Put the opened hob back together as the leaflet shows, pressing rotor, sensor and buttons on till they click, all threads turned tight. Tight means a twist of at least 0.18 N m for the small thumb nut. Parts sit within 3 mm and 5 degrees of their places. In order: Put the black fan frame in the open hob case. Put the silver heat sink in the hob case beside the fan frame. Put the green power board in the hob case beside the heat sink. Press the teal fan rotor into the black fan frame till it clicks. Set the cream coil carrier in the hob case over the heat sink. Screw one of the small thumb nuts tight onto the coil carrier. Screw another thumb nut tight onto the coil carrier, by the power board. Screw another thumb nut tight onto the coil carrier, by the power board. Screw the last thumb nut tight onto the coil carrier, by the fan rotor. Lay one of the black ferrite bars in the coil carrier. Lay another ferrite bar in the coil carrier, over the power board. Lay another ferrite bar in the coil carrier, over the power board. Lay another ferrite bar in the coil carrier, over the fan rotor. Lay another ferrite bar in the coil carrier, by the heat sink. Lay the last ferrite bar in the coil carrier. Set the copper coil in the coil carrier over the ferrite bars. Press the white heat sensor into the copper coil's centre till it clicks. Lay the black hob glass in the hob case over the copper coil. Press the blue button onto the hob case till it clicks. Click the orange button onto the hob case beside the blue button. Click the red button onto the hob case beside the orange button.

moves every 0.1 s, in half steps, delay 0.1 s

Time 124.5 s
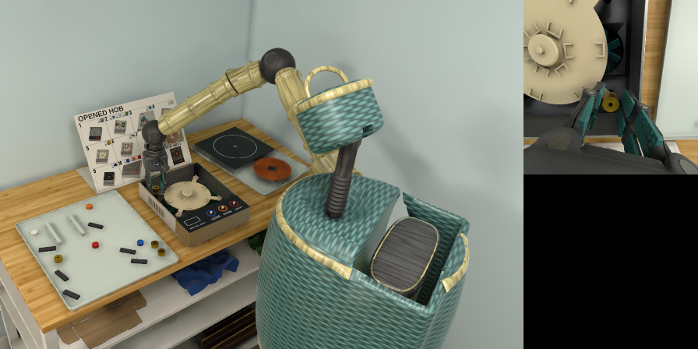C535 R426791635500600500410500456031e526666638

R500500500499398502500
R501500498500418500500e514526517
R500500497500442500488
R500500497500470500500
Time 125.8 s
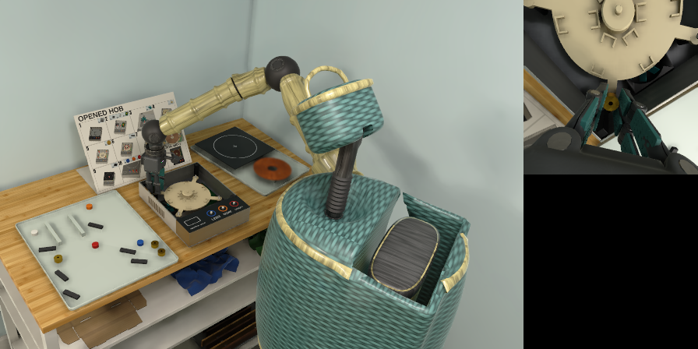C535 R426791635500600500474500403021e530673643

R500500497500596500500
R501500498500604500500
R500500497501606498500e479468475
R500500497501608498500
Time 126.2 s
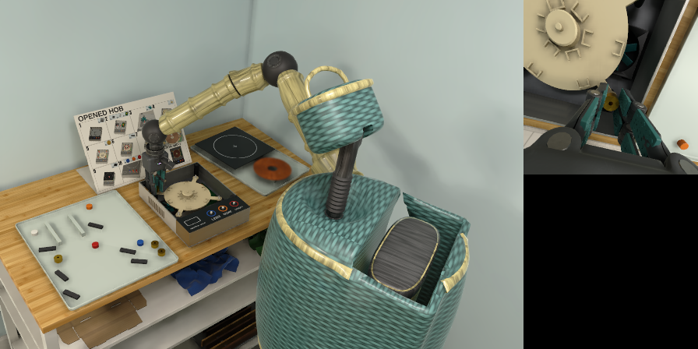C535 R426791635500600499416499445021e527667639

R500500497501610498500
R501500498501612498500e470462464
R501500498501612498500
R501500498501610498500
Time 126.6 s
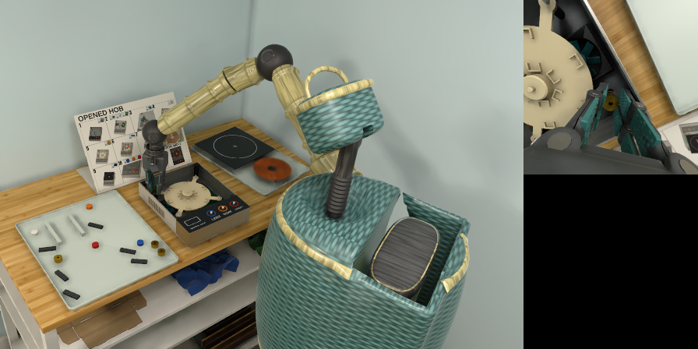C535 R426791635499600500403499526021e522660632

R501498498501612498500
R501498498500612497500e460466451
R501498498500612497500
R501498498501612498500
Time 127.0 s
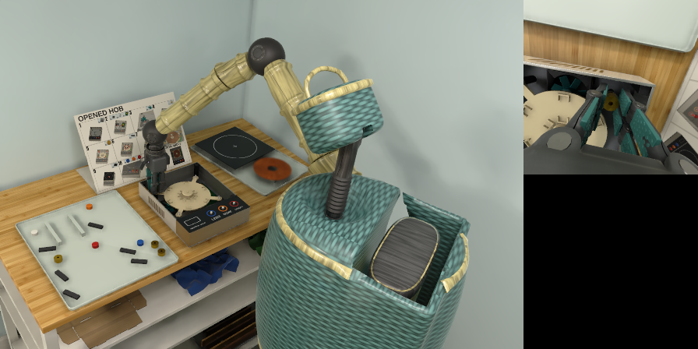C535 R426791635499600500446500584021e514652622

R501498498501612498500e457474443
R501498498501612498500
R501498498501612498500
R501498498500612497500
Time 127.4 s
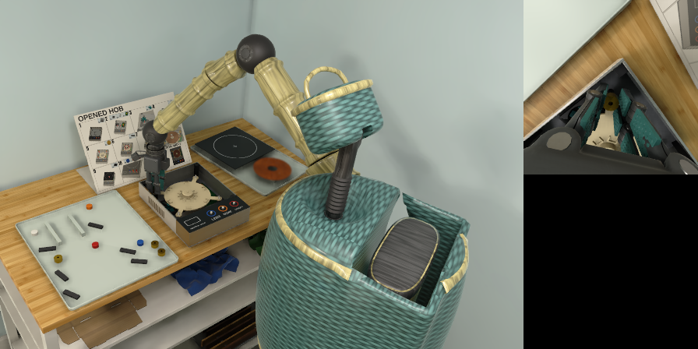C535 R426791635499600500537501593021e505646610

R500498500500612497500
R500498500503612497500e454490437
R502498501503612497500
R502498501501610498500
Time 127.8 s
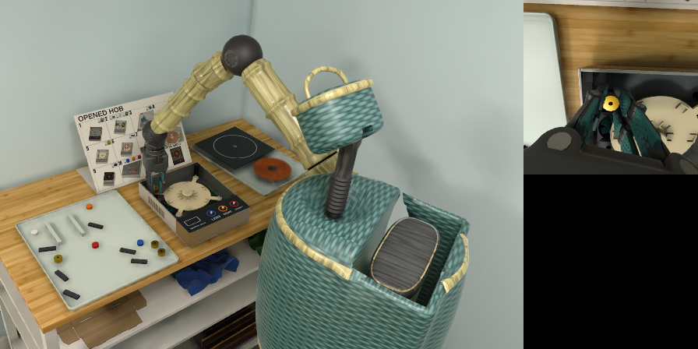C535 R426791635500600499595501532021e495643597

R502498501501610498500
R502496501501610498500
R500496500501612498500
R500496500501612498500
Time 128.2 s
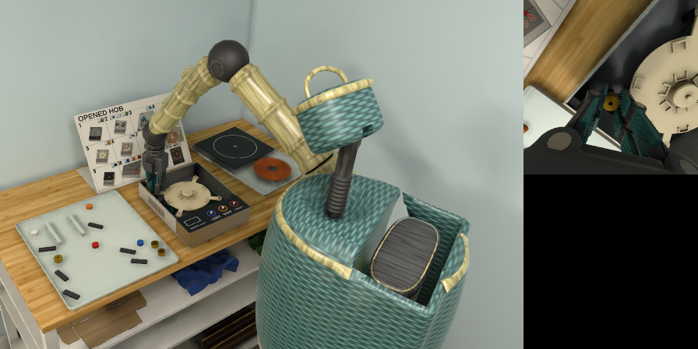C535 R426791635499600499587500450021e486643584

R500496500501612498500
R500496500501610498500
R500496500501612498500
R501496498501610498500
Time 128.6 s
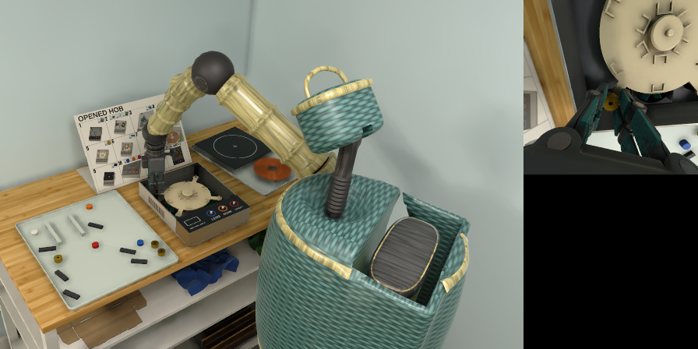C535 R426791635499600499520499402021e476647570

R501496498501608498500
R501496498501592498500
R500496500501568498510
R500496500501540498509
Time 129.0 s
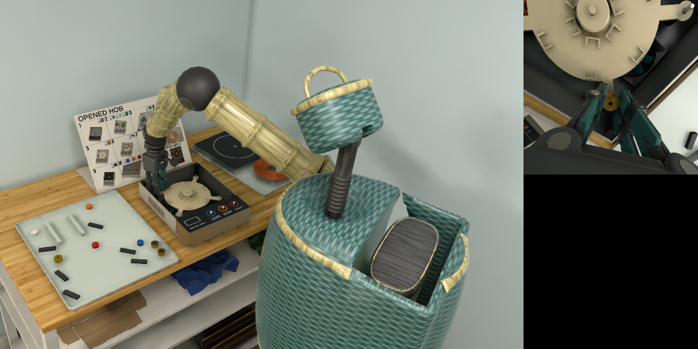C535 R426791635499600499445499417021e469653557

hold
hold
hold
R501500498500482500500
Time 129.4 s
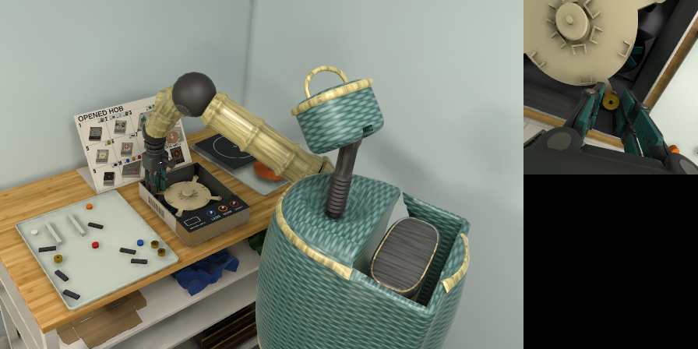C535 R426791635500600500431500428030e467655554

R501500498500456500500
R500498500500426500500
R500500500500404500500e534468552
R501500498500392500500
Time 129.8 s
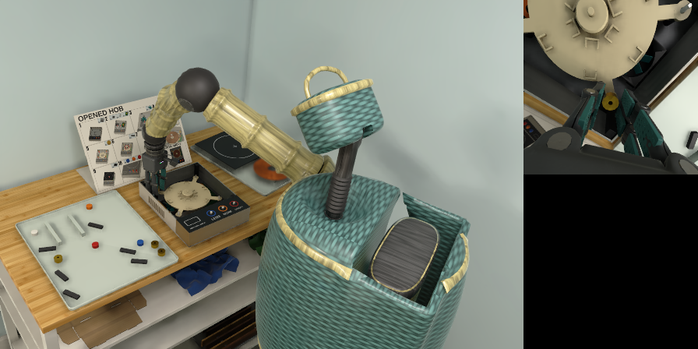C535 R426791635500600500457500410030e470652559

R501500498500388500500
R500498500498390499500
R500500500498390499500
R500500500499388502500
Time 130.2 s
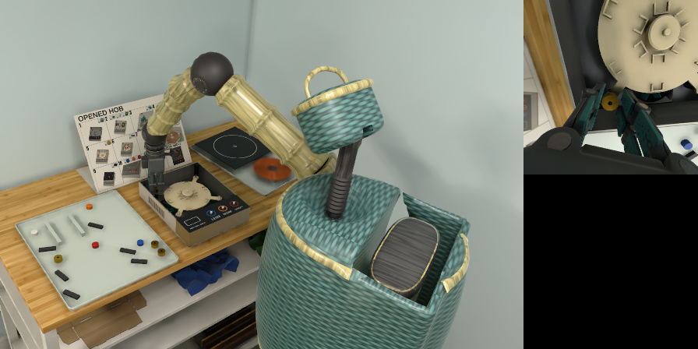C535 R426791635500600500538500408030e478646571

R500500500499388502500
R501498498498390499500
R500500497498390499500
R498500499499390502500e547498568
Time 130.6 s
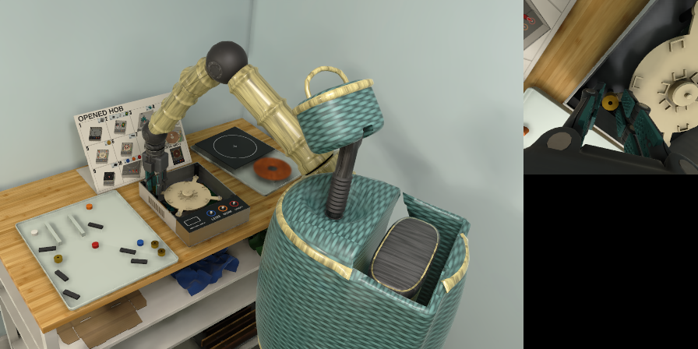C535 R427791635500600500595500468030e487643585

R500500500499388502500
R501500498500390500500
R498500499500390500500
R498500499500390500500e548514567
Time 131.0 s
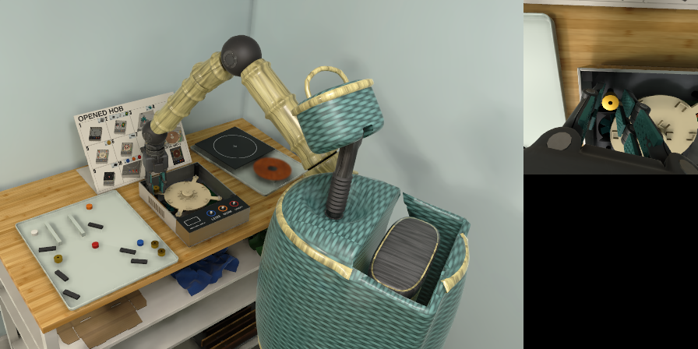C535 R427791635500600500591500541030e496643599

R503500500498390499500
R503500500497390500500
R500500500499390502500
R498500499500390500500
